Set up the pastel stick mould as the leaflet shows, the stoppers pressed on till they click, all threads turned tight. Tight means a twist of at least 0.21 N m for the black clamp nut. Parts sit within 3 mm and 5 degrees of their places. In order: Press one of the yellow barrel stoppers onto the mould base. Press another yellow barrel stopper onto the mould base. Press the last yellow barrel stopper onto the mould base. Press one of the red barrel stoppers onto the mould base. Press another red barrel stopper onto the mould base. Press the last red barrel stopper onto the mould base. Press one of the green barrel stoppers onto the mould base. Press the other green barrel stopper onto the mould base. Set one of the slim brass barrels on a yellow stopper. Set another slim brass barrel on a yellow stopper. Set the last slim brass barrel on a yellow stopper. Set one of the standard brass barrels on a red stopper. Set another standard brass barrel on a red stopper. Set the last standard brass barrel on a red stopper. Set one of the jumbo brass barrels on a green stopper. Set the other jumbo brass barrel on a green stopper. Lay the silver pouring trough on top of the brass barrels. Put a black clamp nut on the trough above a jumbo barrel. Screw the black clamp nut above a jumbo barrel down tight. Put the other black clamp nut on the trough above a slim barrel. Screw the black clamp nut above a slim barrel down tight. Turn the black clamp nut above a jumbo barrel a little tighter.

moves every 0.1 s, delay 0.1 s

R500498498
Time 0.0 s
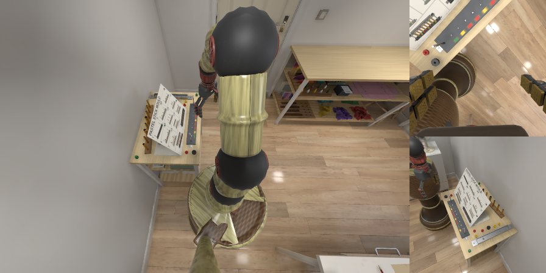C559 R505667400500600500567500574132e517535317

B499497502
B496489509
B492478517
B488468525
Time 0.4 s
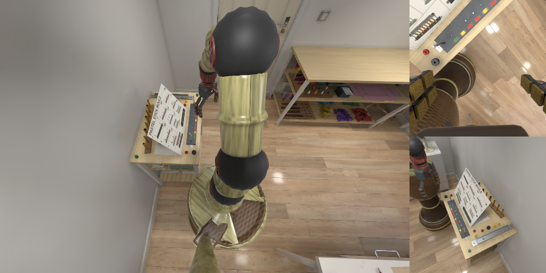C559 R505666401500600501568500574132e518535317

B485461531
B484456535
B483455536
R499499500 B484457534
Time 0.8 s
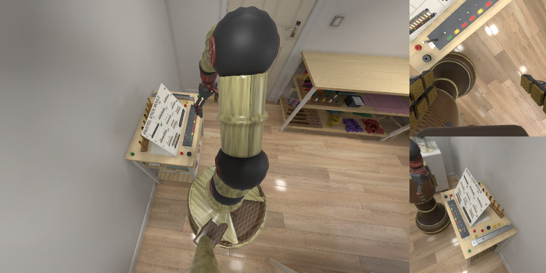C559 R505666400500600500568500574132e515535316

B486462530
B489470524
B493481515
B497491507
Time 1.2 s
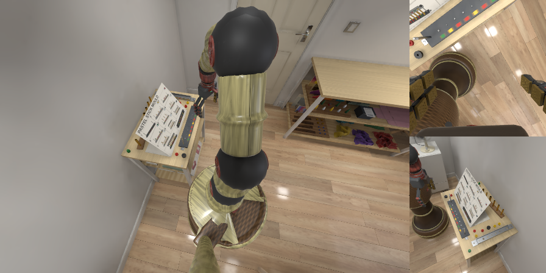C560 R504667400500600500568500574132e514535316

B500494504
B502489506
B503481511
B504472516
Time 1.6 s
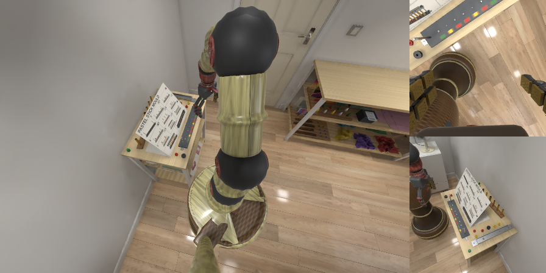C559 R505666401500600501567499574132e517535318

B505465520
B507458524
B508451528
B509445532
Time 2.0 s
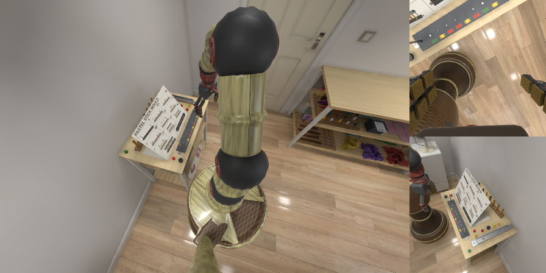C559 R505666401500600501568500574132e516535316

B510440535
B511436537
B511432539
B511430540
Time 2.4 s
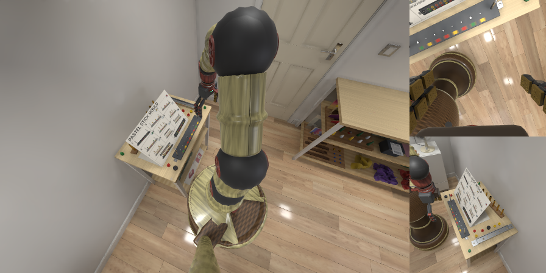C559 R505666401500600500568500574132e515535315

B512428541
B513428542
B513428542
B512430540
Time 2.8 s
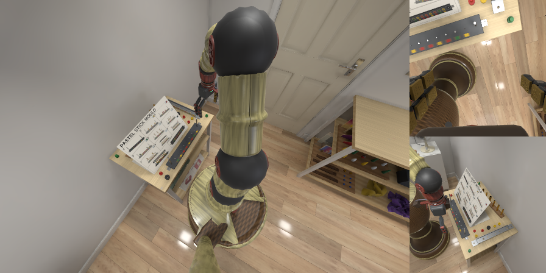C559 R504667401500600500568500574132e514535314

B511432539
B510435537
B510440535
B509445532
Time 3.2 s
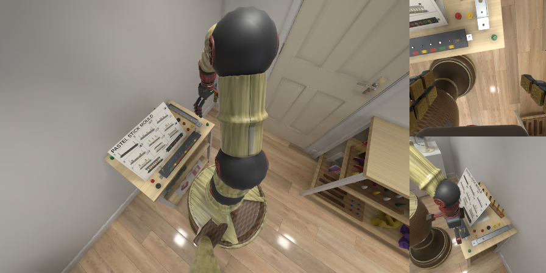C559 R504667400500600500568500574132e515535314

B508450529
B507456525
B506464520
B504472516
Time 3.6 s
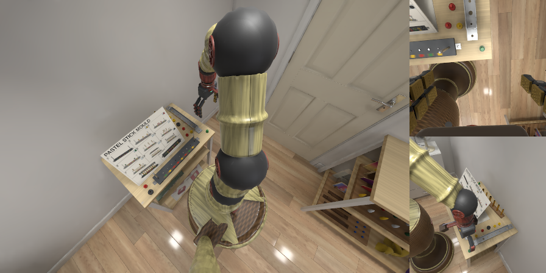C560 R504667400500600500568500574132e515535314

B503480512
B502487507
hold
hold
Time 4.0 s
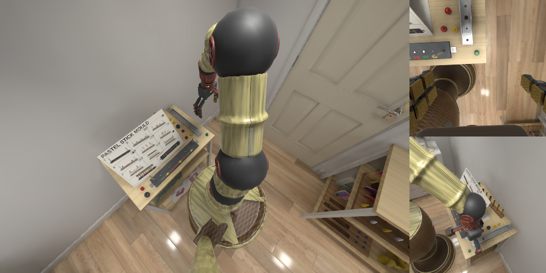C559 R504667400500600500568500574132e516535315

hold
hold
hold
hold
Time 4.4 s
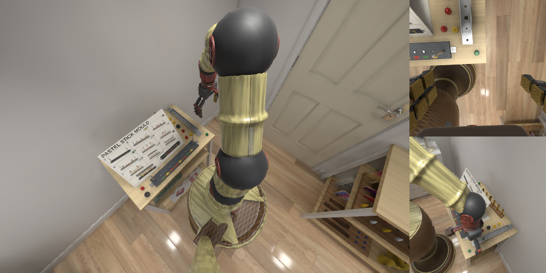C559 R505666400500600500568500574132e517535317

hold
hold
R491505503500503500460
R482512509500507500460
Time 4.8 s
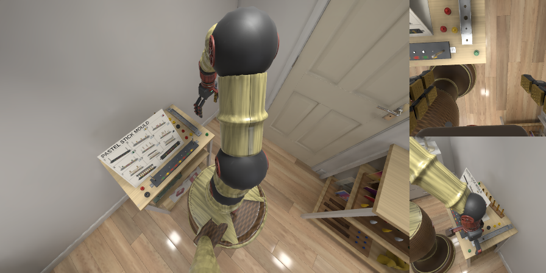C559 R504667401500600500568500574132e517535317

R471521516500511500460
R465526520500514500500
R461529521501516500500
R460528522501516501460
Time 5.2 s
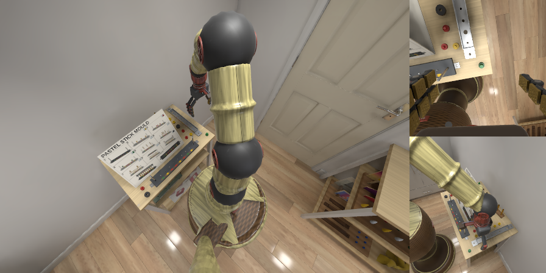C559 R492676408501600499579500561124e512540328

R460527521501516501460
R460528521501516501460
R460529522502516501460
R460529522502515501460
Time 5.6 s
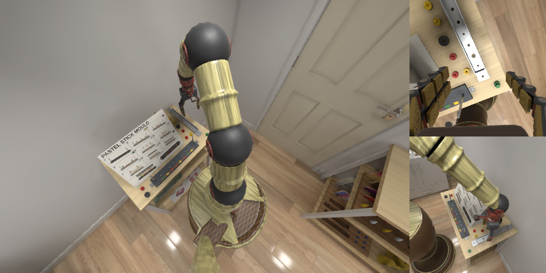C559 R476689417501600499591500541089e503550341

R460528522501516501460
R460528522501516501460
R460528522501516501467
R460528521501516501500
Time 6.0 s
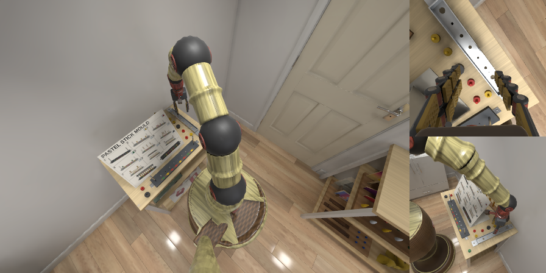C559 R460702427500600499598500519052e493562353

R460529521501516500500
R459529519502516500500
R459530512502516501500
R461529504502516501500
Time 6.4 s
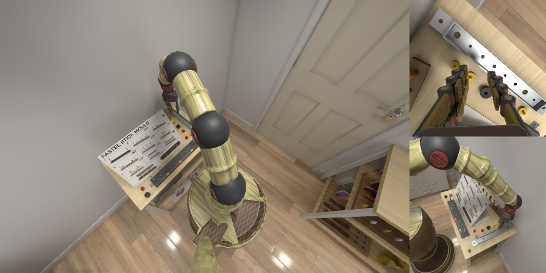C560 R443714435501600499600499496033e482577362

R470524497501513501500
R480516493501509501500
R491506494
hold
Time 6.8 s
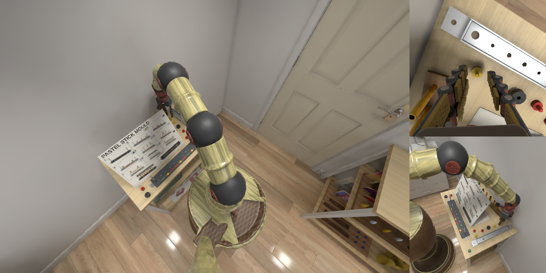C560 R432724434501600499598499480033e474587364

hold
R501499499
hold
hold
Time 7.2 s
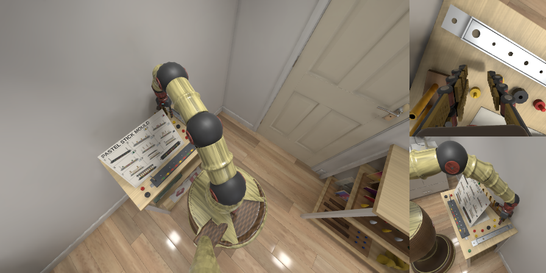C560 R432724434500600500598500480033e473588364

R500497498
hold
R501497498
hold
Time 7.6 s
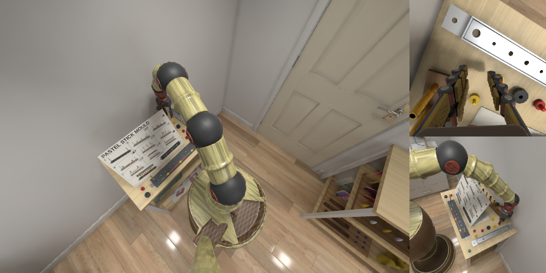C560 R432724434500600500598500480033e474587364

hold
R500498499
R498497494500503500506
R494495485500507500500
R491494476500511500500
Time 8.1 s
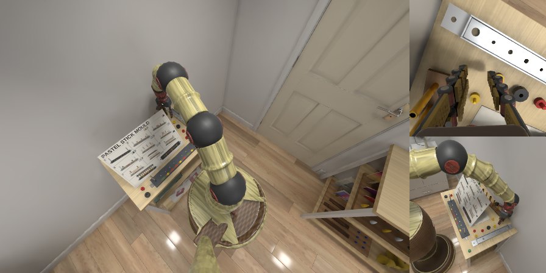C560 R432724432500600500597500477033e474587364

R489495469501514500500
R490499468500514500500
R491500473500512500500
R494501483500508500500
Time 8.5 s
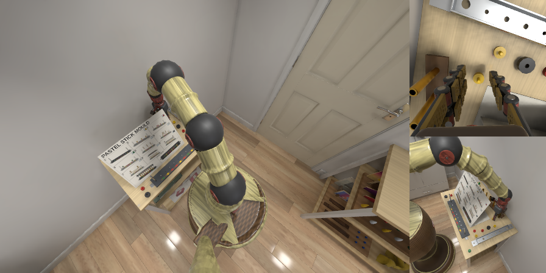C559 R427723422500600500591500459039e471582359

R498500492500504500500
hold
hold
hold
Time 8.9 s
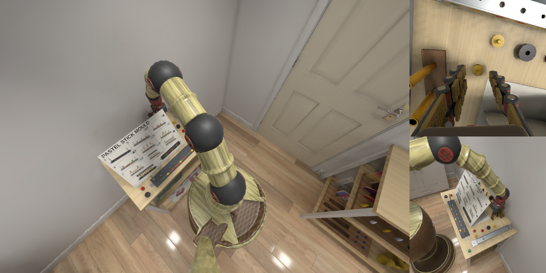C559 R426724418500600500589500455039e470581357

hold
hold
R500497499
hold
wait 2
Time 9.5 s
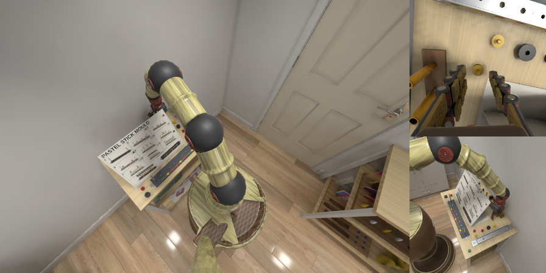C559 R426723418500600500589500455039e470581357

R501507500
R502516500
R502522499
R501519499
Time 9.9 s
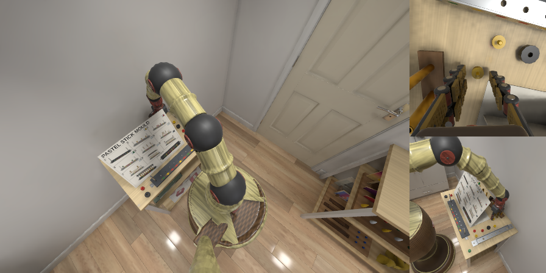C559 R426728419500600500589500455039e469583358

R500511499
hold
hold
R501497498500500500461
